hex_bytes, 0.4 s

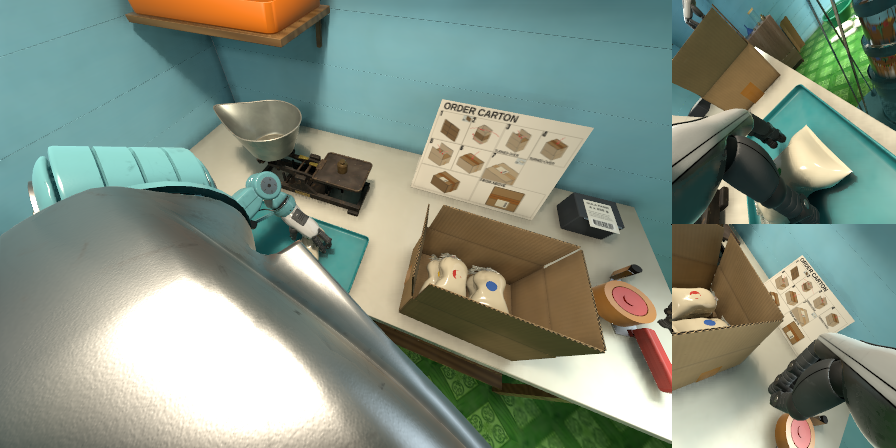R 562 401 70, 0 100 0, -4 0 100, 0, tips 13 39 123, 21 48 125, 4 50 125. L -83 595 332, 1 100 3, -93 0 38, 91, tips 15 5 125, 21 -100 126, 4 -102 125. Base. Head 49 56. Camera 641, 0 83 56, 100 0 0

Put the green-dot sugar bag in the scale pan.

800800800800800800FFF8008008008008008008008008008068049058008008000718028287F38007FE7F1800800800800800800800800
